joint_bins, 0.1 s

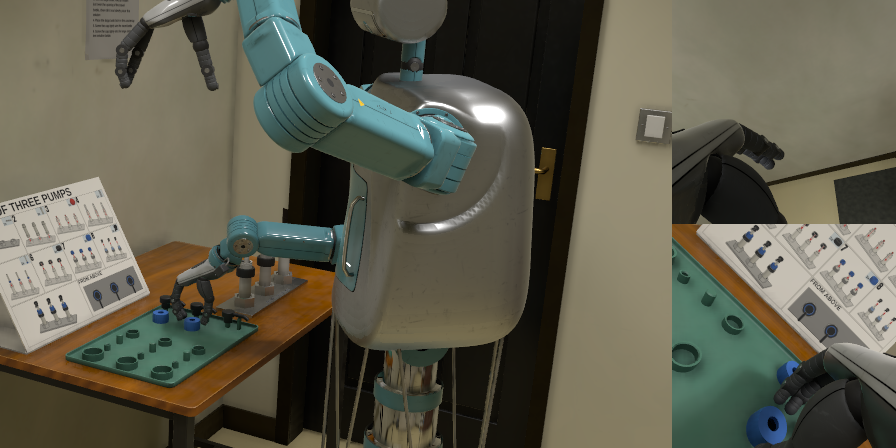R joints -5 17 1 105 -5 -64 37, 406 -356 32, 0 0 -100, 87 -49 0, 41, tips 15 19 124, 21 75 125, 4 75 126. L joints 114 44 -55 106 83 -114 56, 433 224 605, 0 0 -100, -100 0 0, 96, tips 15 12 123, 21 -106 124, 4 -106 125. Torso joints 370. Base. Camera 357 1535 761, -13 -96 -26, -99 11 7

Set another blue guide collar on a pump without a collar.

128 128 128 127 128 129 128 110 128 128 128 128 128 128 128 128 128 128 128 128 128 128 128 128 255 128 128 128 128 128 128 128 128 128 128 128 128 128
